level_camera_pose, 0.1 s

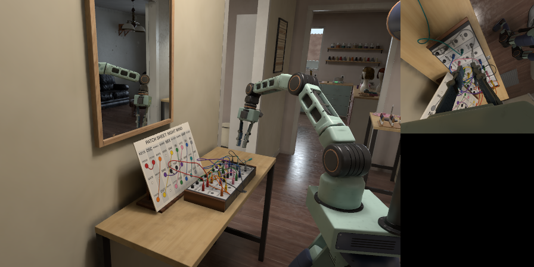R 234 447 1407, -18 97 -18, 72 1 -69, 24. Base. Camera 1450, 1 28 96, 100 -3 0
R558612602482597482572501431024 B500500500

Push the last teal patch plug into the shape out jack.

R562612609494600494574500432024
